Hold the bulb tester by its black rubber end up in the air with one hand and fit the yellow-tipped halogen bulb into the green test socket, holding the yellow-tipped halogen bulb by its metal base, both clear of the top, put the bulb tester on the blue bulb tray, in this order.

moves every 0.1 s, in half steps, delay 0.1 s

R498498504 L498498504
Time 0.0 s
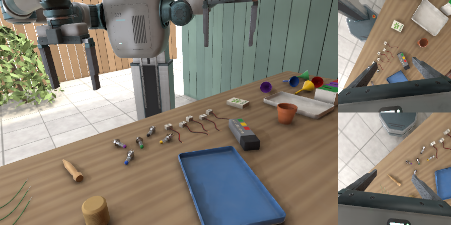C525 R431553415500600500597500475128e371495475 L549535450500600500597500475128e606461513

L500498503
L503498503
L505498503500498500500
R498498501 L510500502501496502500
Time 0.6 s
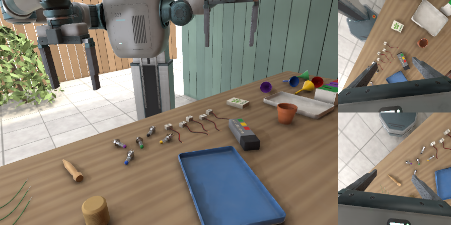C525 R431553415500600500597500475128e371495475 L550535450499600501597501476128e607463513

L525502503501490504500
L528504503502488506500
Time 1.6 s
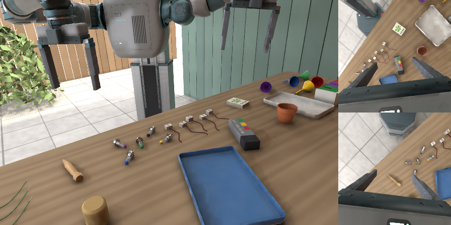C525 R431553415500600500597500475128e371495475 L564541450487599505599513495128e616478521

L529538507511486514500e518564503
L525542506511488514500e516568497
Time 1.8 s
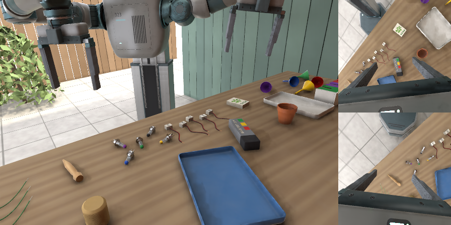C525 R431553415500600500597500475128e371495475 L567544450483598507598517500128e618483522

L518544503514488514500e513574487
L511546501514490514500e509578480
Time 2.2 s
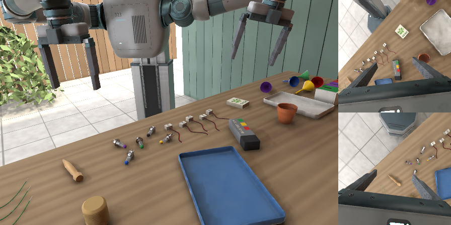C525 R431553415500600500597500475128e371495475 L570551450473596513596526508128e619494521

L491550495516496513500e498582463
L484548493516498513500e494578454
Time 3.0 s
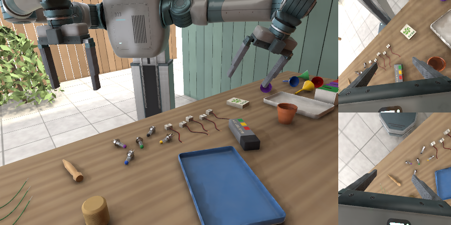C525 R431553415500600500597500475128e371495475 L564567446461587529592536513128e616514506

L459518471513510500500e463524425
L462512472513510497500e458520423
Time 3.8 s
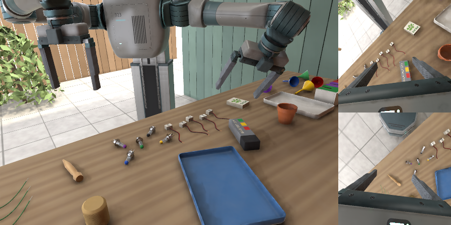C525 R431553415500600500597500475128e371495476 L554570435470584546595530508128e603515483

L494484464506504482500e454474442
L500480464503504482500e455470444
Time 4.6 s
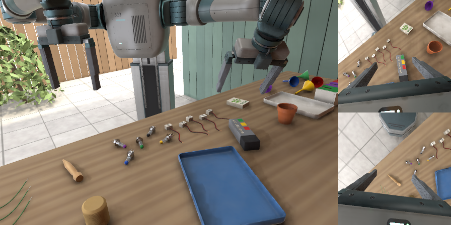C525 R431553415500600500597500475128e371495475 L554564424488585550599510507128e591505470

L506472482499500486500
L506474485498500488500
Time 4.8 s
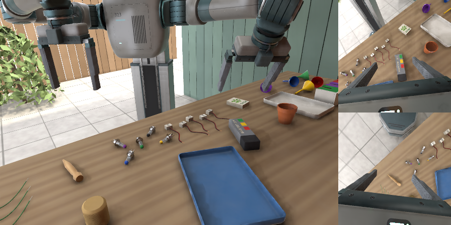C525 R431553415500600500597500475128e371495475 L555562422491586550600507507128e589502468

L506478488500500490500
L505482493499500493500e483482488
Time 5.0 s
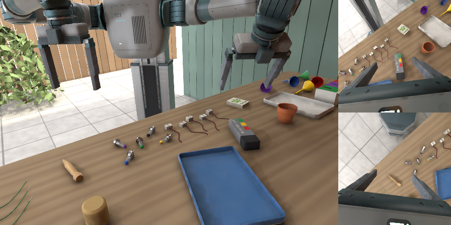C525 R431553415500600500597500475128e371495476 L556560420494586550600503507128e588501467

L505486496
L502490499499500496500
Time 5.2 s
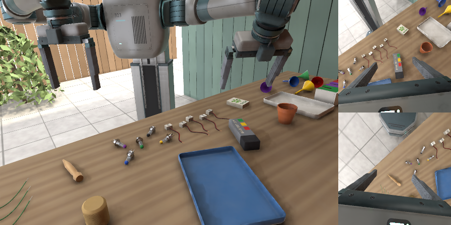C525 R431553415500600500597500475128e371495475 L556559419496586550600501507128e587499467

hold
hold
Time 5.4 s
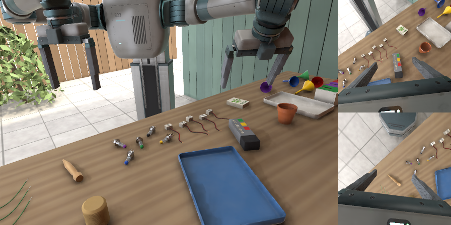C525 R431553415500600500597500475128e371495475 L557558419496586550600500507128e586499466

hold
hold
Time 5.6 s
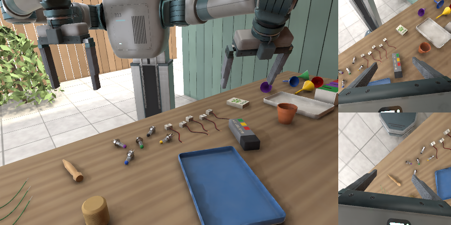C525 R431553415500600500597500475128e371495475 L557558419497587550600500507128e586499466

hold
L497494505
L495494507
hold
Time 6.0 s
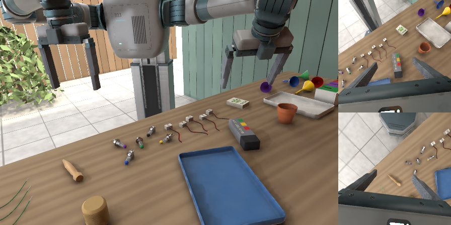C525 R431553415500600500597500475128e371495476 L556558419497587550600500507128e587498467

hold
hold
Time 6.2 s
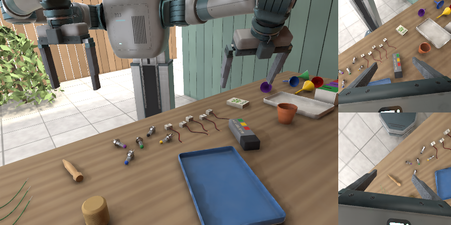C525 R431553415500600500597500475128e371495476 L556558419497587550600500507128e587498467

R511504504502504499460 L500504500500500500460
R525512506503508497460 L500512497500500500460e487500487
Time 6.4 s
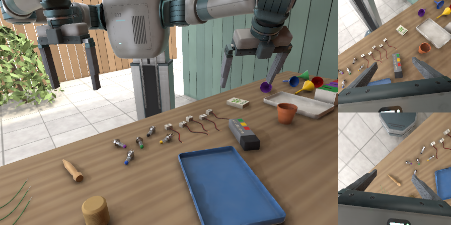C525 R431553415500600500597500475128e371495475 L556558419497587550600500507125e587498467

R550526508508518494460 L502526490500500500460e482500484
R574536509511524491460 L503540485e478502482
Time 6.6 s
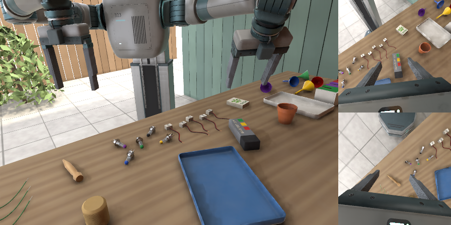C525 R433554416501600502596500472087e373496475 L556559419497586550600500507085e586498466

R597548512514532489460 L505552478
R611552513516536487484 L506560475
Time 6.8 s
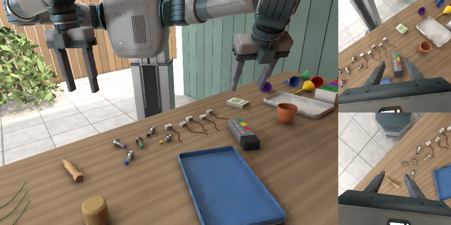C525 R439558416503600505594498465046e379499473 L557563417497586550600500507070e584499465

R618558515516540487500 L506562472
R618556515516540487500 L504564473
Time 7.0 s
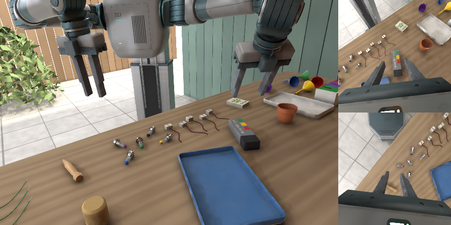C525 R449562417508599509589497455040e386503471 L557568415497586550600500507070e582501463

R619558514517540486500 L503562475
R619556514516540485500 L502562478
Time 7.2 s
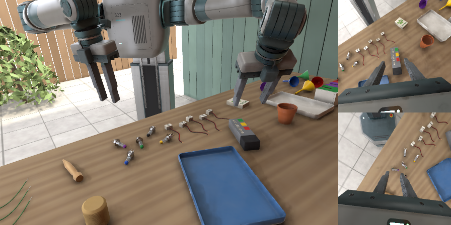C525 R459567418512598513584497445040e392507471 L558573412497586551600500507070e580504460

R619558514516540485500 L503562482
R618560513516540487500 L503562485
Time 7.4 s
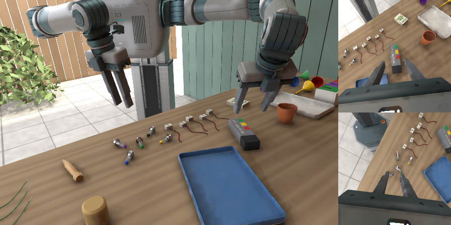C525 R471573419519597517575497434040e399511470 L558580410496586551600500507070e577506459

R612562512516538487500 L502556490
R602566512514534489500 L501552494e473528483
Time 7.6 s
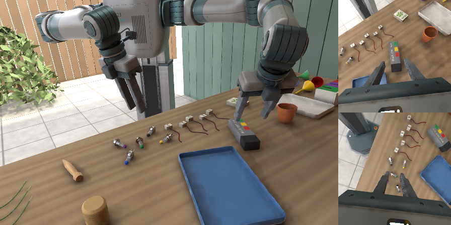C525 R478577420523596518569498428040e407515471 L558584409497586551600500507070e576509458

R586568511510530490500 L500542497e478520489
R569566509508524491500 L499532498498500501500
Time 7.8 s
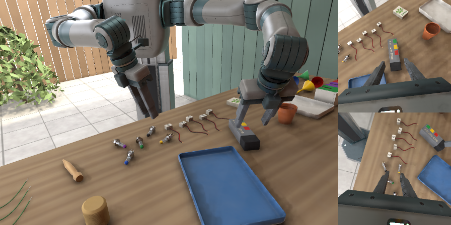C525 R487583420527594520562499421040e412519471 L559588408497586550600500507070e574511457

R546558506505516493500 L498522501
R531544506503510495500 L497512503
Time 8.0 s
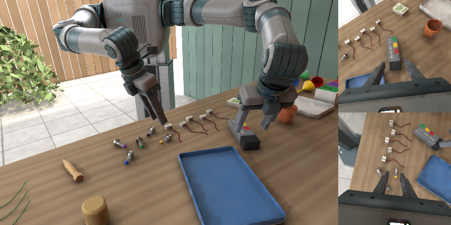C525 R492588421531593521556500417040e416523472 L559591408496586550600500507070e574512456

R517528505 L497506503
R505516503 L497502503
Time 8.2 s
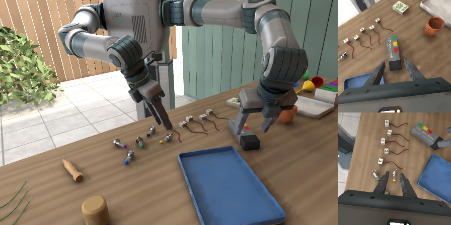C525 R495592421533592521554500416040e418525473 L559592408496586550600501507070e574512456

hold
hold
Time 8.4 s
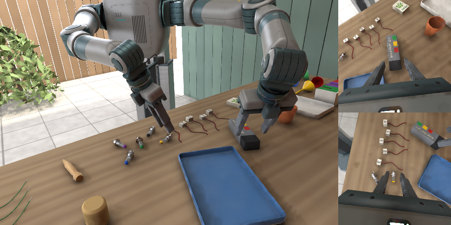C525 R495593421533592521553500415040e418526473 L559593408496586550600501507070e574512456

hold
hold
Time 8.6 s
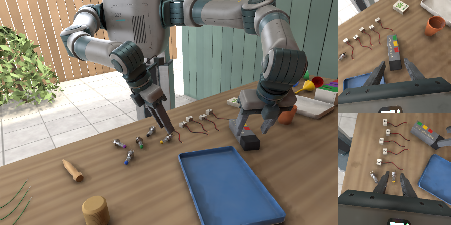C525 R495594421533592521553500416040e418526473 L559593408496586550600501507070e574513456

hold
hold
R496494508
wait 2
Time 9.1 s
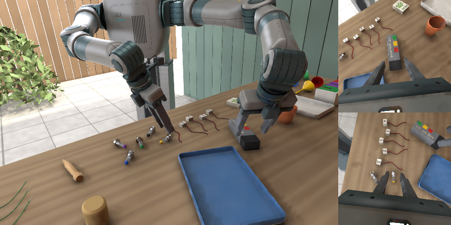C525 R495594421533592521553500416040e417526473 L559593408496586550600501507070e574513456

hold
hold
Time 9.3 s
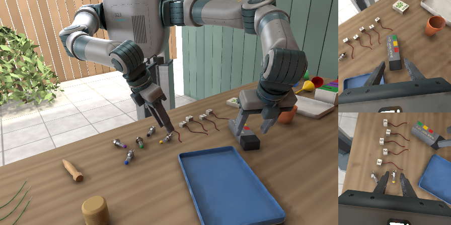C525 R495593421533592521554500416040e417526473 L559593408496586550600501507070e574513456

R498504504500498500500 L500504503
R495514504500496500500 L500514503499500498500
R495526504500494500500 L500526500
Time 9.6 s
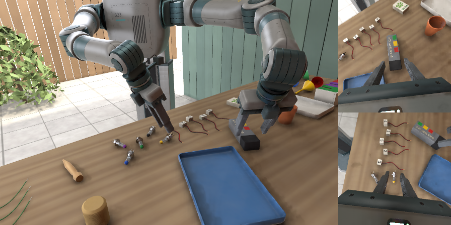C525 R495594421533592521554500416040e418526473 L559593408496587550600501507070e573513456

R495536504500492500500 L500536500
R498540504 L498538501
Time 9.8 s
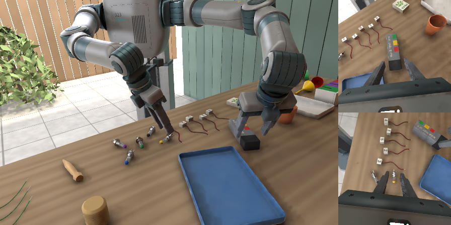C525 R495596421533592521555500417040e419527473 L559596407496587550600500507070e572515456

R498538504 L498536501
R498530504498498501500 L500528503
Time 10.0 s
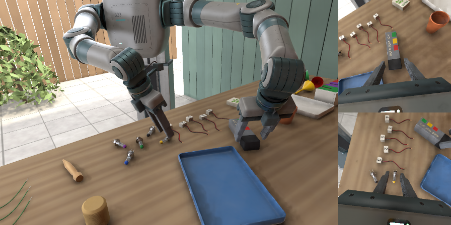C525 R495600421532592522557500418040e421529474 L559599407496587550600500507070e572516455

R497522505 L500522503
hold
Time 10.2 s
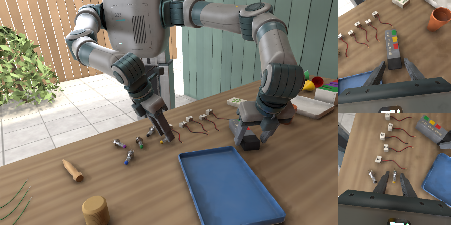C525 R495602421532592522557500418040e422530474 L559602407496587550600500507070e571518455

R498504504
hold
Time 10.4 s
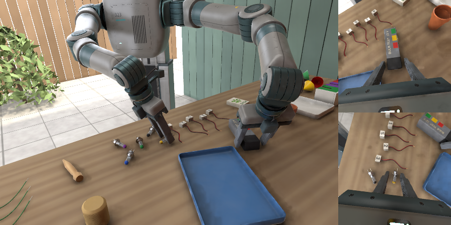C525 R495604421532592522557500418040e422530474 L559603407496587550600500507070e571518455

R498498504500500500460 L498498504500500500460
L498498504500500500460
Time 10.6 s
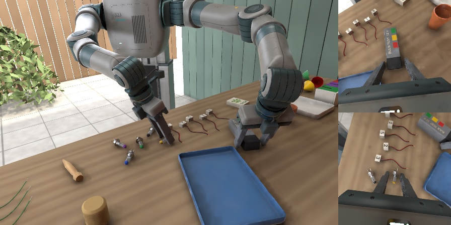C525 R495604421532592522557500418039e422530475 L559603407496587550600500507070e571518455

L498496504500500500460
R498496504 L498496504499500498490
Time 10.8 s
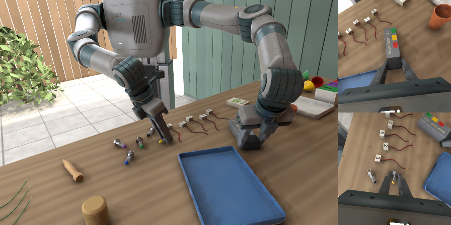C525 R495604421532592522558500418023e422530475 L559603407496587550600500507048e571518455

L498496504499500498490
L498496504500500500490
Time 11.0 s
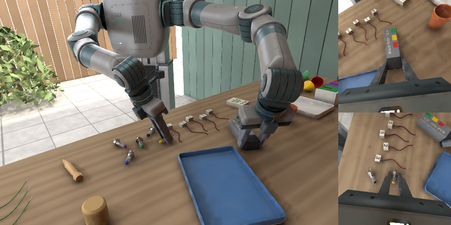C525 R495604421532592522557500418023e422530475 L559603407497587550600500507048e571518455

hold
L498498504500500500500
hold
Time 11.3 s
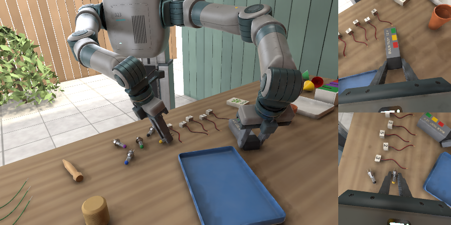C525 R495604421532592522557500418023e422530475 L559603407497587550600500507048e571518455

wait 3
R497488505 L498486504500498500500
R497478505500502500500 L497474505500496500500
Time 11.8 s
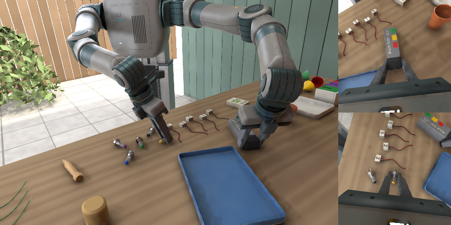C525 R495603421532592522557500418023e422530475 L559603407497587550600500507048e571518455

R497462505500506500500 L494456505500490500500
R497448505500510500500 L491442508500484500500
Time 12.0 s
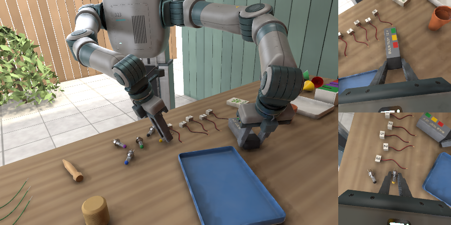C525 R495601421532592522557500418023e421529474 L558601407496587550600500509048e572517456

R495440507501518502500 L488436507500474500500e513472503
R494436505503526503500 L485438507500466500500
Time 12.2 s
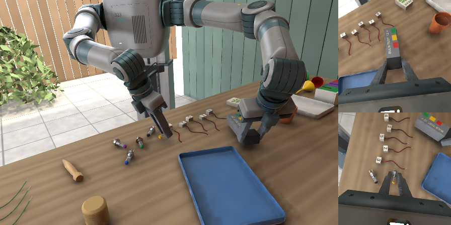C525 R495597421532592521553500415023e418527473 L558596407493587549599500515048e574514457

R494440505503532503500 L484442505500458500500
R494442505501536504500 L484448505501454502500
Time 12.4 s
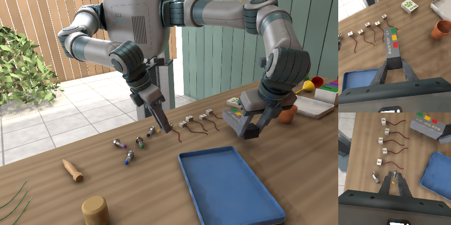C525 R494592422533593518546502411023e414525472 L557591408488587547597500526048e577512458

R493448508501540504500 L482452507501452502500
R492452506502542506500 L482456507501450502500
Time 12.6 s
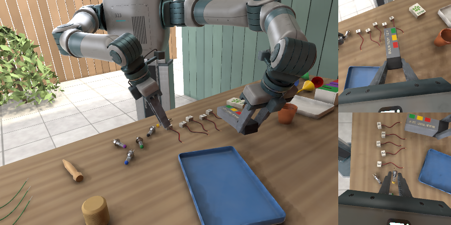C525 R494588422533593515536502407023e410522471 L555588408481587546592500539048e580510461

R491458505504542505500 L481462508500450500500
R492464506504542505500 L478468508501450502500
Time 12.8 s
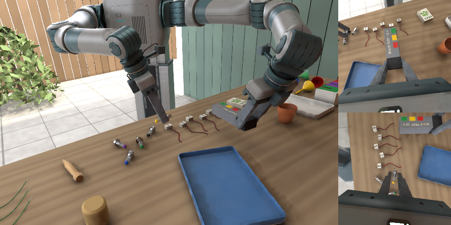C525 R493584422533594512524504403023e407520471 L554584408475587542586500552048e583509463

R491474508504540505500 L478476508501450502500
R492482506501540504500 L476482509501450502500e533492528
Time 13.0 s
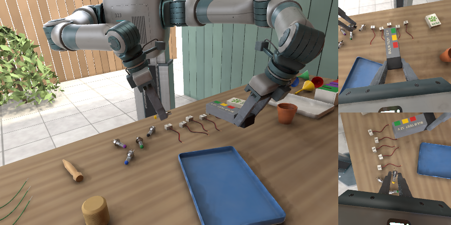C525 R493582422533594509512505401023e404518471 L552583409469587538578500563048e587509466

R491486505501540504500 L475484507500450500500
R489488506502542506500 L476486509500450500500
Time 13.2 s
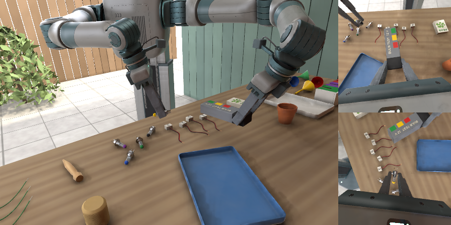C525 R492581422532595505501505400023e402517470 L550582409464587534568500574048e591508469

R491488508502542506500 L476486509501452502500
R489488506502542506500 L478486508500452503500
